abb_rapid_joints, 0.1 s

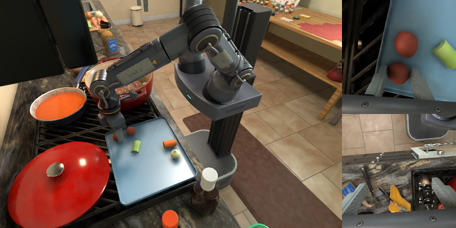R joints -4 -19 -6 98 -22 99 -6, 266 -345 302, 0 0 -100, 0 100 0, 110. L joints 4 45 9 77 -30 62 27, 568 222 27, 0 0 -100, -18 98 0, 39. Torso joints 587. Base. Camera 575 742 575, -29 -67 -68, -92 40 0
T_ROB_R: MoveAbsJ [-3.6,-18.6,-6.0,97.8,-22.1,99.0,-5.9], vmax, fine, tool0;
T_ROB_R: g_MoveTo 110.0;
T_ROB_L: MoveAbsJ [4.0,44.6,8.6,77.3,-29.9,62.4,27.3], vmax, fine, tool0;
T_ROB_L: g_MoveTo 39.1;
Set_torso [587.4];
Set_base [0.0,0.0,0.0];

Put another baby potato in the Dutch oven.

T_ROB_L: MoveAbsJ [3.7,44.1,8.7,77.0,-29.7,63.4,27.2], vmax, fine, tool0;
T_ROB_L: g_MoveTo 35.6;
Set_base [0.1,0.1,0.0];
